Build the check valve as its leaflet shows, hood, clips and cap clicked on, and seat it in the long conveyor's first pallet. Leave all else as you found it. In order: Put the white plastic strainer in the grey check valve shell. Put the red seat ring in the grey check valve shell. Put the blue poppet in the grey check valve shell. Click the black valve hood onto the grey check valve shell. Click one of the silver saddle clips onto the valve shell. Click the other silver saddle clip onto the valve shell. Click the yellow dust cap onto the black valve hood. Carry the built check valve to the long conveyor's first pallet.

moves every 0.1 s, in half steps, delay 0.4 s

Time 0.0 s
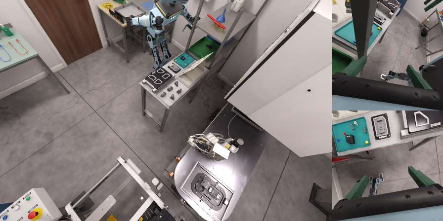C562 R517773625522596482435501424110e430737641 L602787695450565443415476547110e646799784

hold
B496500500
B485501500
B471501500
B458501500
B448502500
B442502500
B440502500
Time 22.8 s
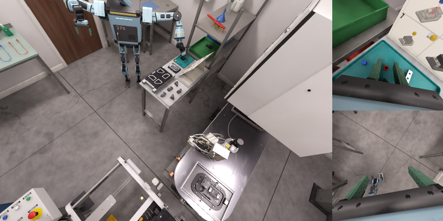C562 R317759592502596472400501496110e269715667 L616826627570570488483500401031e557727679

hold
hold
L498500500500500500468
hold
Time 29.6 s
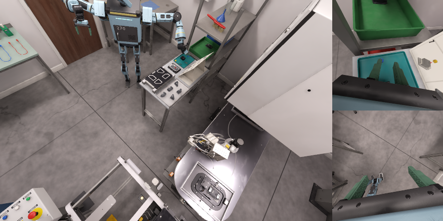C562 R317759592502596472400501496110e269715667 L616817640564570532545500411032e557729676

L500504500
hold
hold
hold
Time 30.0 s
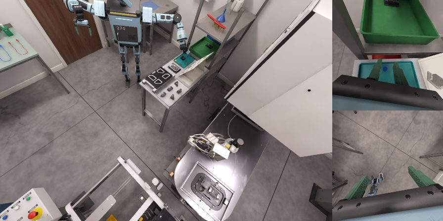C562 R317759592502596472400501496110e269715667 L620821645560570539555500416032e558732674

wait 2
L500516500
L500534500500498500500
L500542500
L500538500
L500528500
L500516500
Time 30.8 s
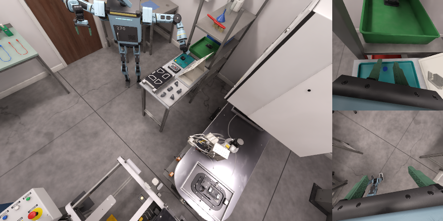C562 R317759592502596472400501496110e269715667 L620822646560570539554500416032e558732674

L500506500
L500502500
L500500500500500500468
hold
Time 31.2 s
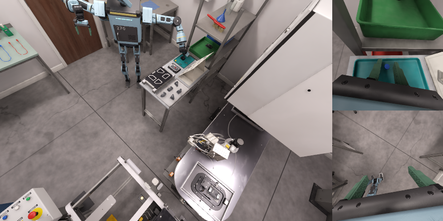C562 R317759591502596472400501496110e269715667 L620830645559570539555500417032e558737670

hold
hold
hold
hold
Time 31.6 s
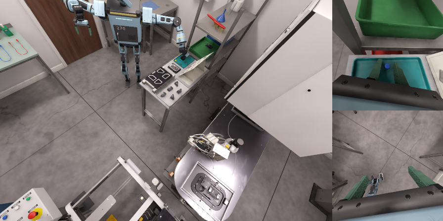C562 R317759592502596472400501496110e269715667 L620831645559570539555500417031e558738670

L500474500
L498446496500502500500
L487430481500508500500
L470436462502516500500e496472530
L456460436502526500500
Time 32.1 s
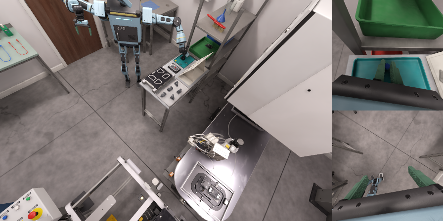C562 R317759592502596472400501496110e269715667 L620831646559570539555500417015e558738670

L447488421500534500500
L439502413500538500500
L437500411500538500500
L437500411500536500500
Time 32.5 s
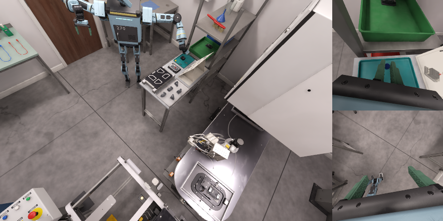C562 R317759592502596472400501496110e269715667 L617818641562570536550500413015e558731675

L439500411500536500500
L439502411500538500500
L437500411500538500500
L435500414498536498500
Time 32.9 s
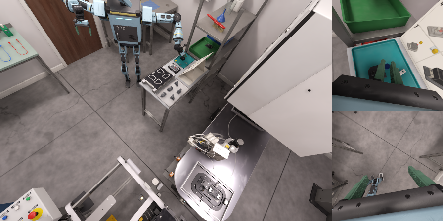C562 R317759591502596472400501496110e269715667 L604817623569570518525500403015e558732674

L435500412498536500500
L437500413500536500500
L441502419500534500500
L450510435500528500500
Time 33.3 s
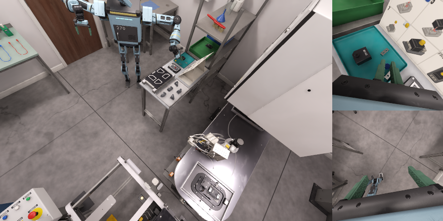C562 R317759592502596472400501496110e269715667 L591817604571570499498501400015e558736669

L463518450500522500500
L478522471
L491522490500504500500
L500512500
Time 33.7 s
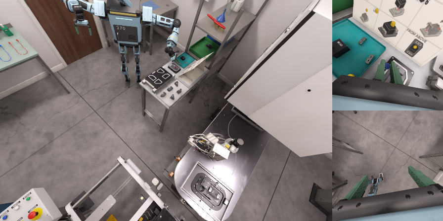C562 R317759592502596472400501496110e269715667 L577817586569570480472500404015e558743663

hold
hold
L500500500
hold
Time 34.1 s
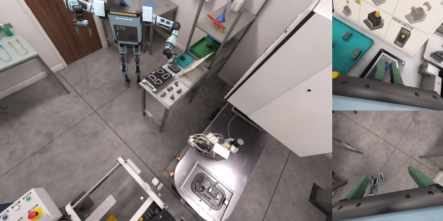C562 R317759591502596472400501496110e269715667 L572821579567570474463501407015e557747658

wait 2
L500506500
L500514500
L500514500
L500510500
L500506500
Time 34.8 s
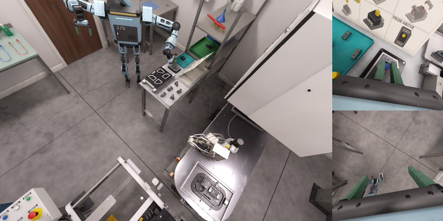C562 R317759592502596472400501496110e269715667 L572821579566570474463500407015e557747658

hold
hold
L500500500500500500510
L500500500498500500508
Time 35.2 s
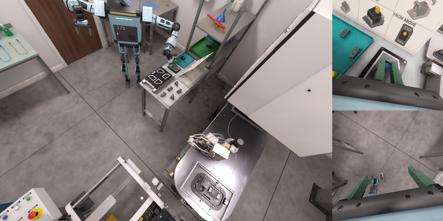C562 R317759592502596472400501496110e269715667 L572824579566570474463500407015e557748658

hold
hold
hold
hold
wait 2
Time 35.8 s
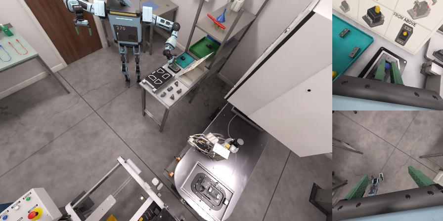C562 R317759592502596472400501496110e269715667 L572824579566570473463500407015e557748658

L507476510500494500500
L515456523500486500540
L533462554500466502540
L547482585500448502540
L556494601500438502530
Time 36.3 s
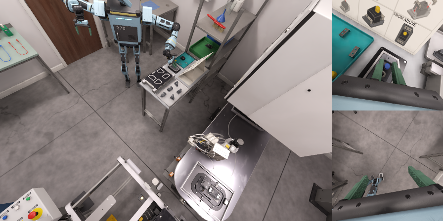C562 R317759592502596472400501496110e269715667 L572824579566570473463500407023e557748658

L558500601500436502500
L556502601500436502500
L554500601500436502500
L550498599500438502500
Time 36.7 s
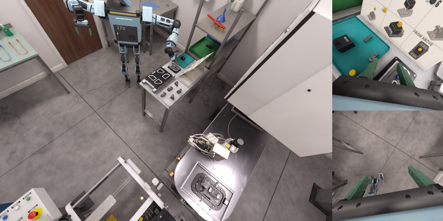C562 R317759592502596472400501496110e269715667 L580817593571570493491499400060e558743662

L547500593500440502500
L539508578500450502500
L530512560502462502500
L516516533502478502500
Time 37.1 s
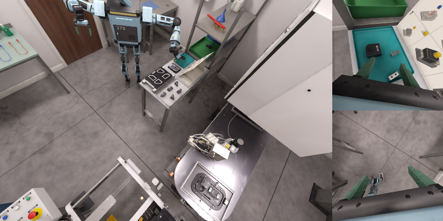C562 R317759592502596472400501496110e269715667 L592817615565571526538499408068e558739666

L505518512
L500514502
hold
hold
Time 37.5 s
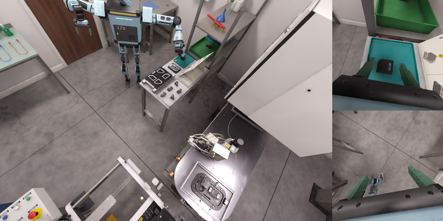C562 R317759592502596472400501496110e269715667 L600819630552572546567500425068e558737668

hold
hold
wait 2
L500518500
L502536500
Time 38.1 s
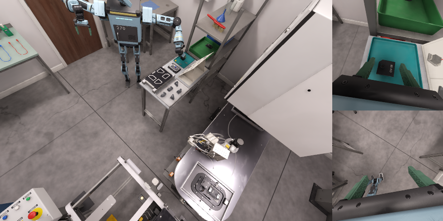C562 R317759592502596472400501496110e269715667 L600821631551572547568500427068e558738667

L502536500500498500500
L500524500
hold
hold
L500500500
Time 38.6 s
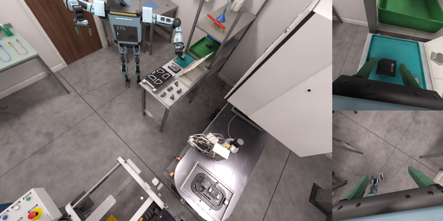C562 R317759592502596472400501496110e269715667 L600826631551572547568500427068e558740666

L500500500500500500460
L500500500500500500460
L500500500500500500460
L500500500500500500490
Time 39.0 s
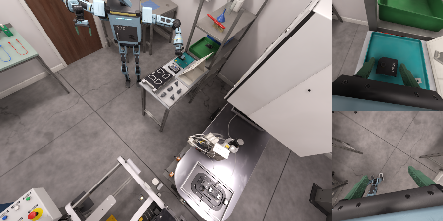C562 R317759592502596472400501496110e269715667 L600828631551572548568500427068e558742665

L500500500500500500490
L500500500500500500490
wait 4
L500472500
L500446498500504500500
L497434486500522500500
Re500500500 L493440474500540500500e498464538
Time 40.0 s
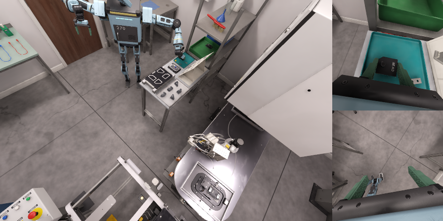C562 R317759592502596472400501496110e269715667 L600828631551572548568500427051e558742665

L490460465500554500500
L488484461500562500500
L486498459500564498500
L484498457498566498500
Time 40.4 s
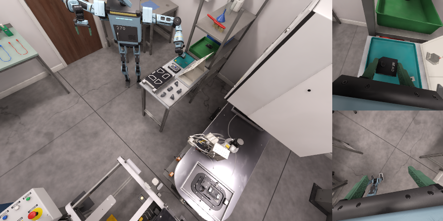C562 R317759592502596472400501496110e269715667 L600819630554572544563500422051e558736669

L484500457500566500500
L481500455500566500500
L479500455500564500500
L478500457500566500500
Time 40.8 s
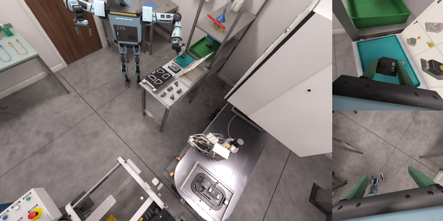C562 R317759592502596472400501496110e269715667 L597814622568572517524500403051e558730675

L478500459500566500500e493480520
L476498457498566500500e493484520
L476498457498564500500e493486518
L474502459500564500500
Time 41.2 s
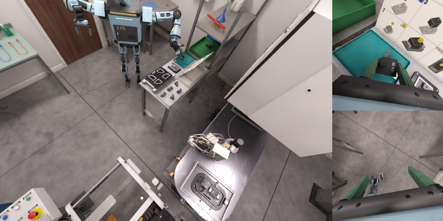C562 R317759592502596472400501496110e269715667 L593814612568572483476500403051e556724680

L474498459500566500500
L472498462500566500500
L472500464500566500500
L470500464500566502500
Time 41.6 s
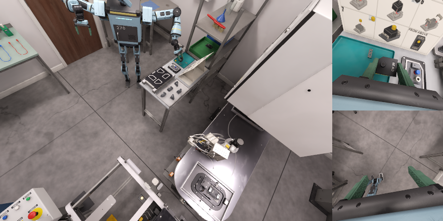C562 R317759592502596472400501496110e269715667 L588813604555572457438500422051e555720684

L470498464500566502500
L468500466500566500500
L468500468500564500500
L468500470500564500500
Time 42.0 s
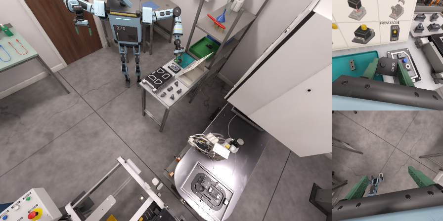C562 R317759592502596472400501496110e269715667 L582814595524572435406501466051e555719683

L470500472500564500500
L470502474500562500500
L473508476500558502500
L477512481500548502500
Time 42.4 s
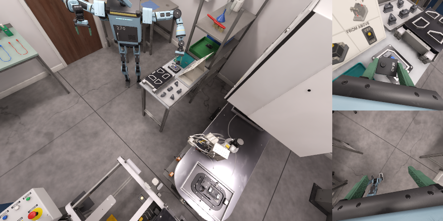C562 R317759592502596472400501496110e269715667 L575814588490572431401500514051e556722677

L485516489500530500500
L494518496500512500500
L498512498500504500500
hold
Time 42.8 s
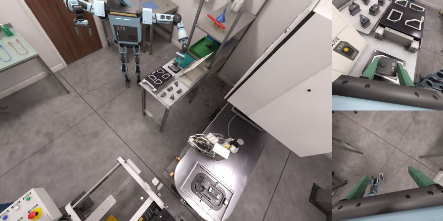C562 R317759592502596472400501496110e269715667 L569814582460572443418500557051e558733669

L500500500
hold
hold
hold
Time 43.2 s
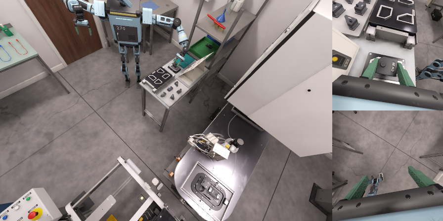C562 R317759592502596472400501496110e269715667 L567818581452572449427500568051e558740665

hold
L498508500
L498518502
L498522502498498500500
L500520500
L500518498500500500500
L500518500
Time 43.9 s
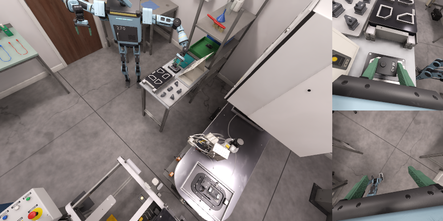C562 R317759592502596472400501496110e269715667 L567818581453572450427500568051e558740665

L500518500
L500520500
L500522500
L500526500
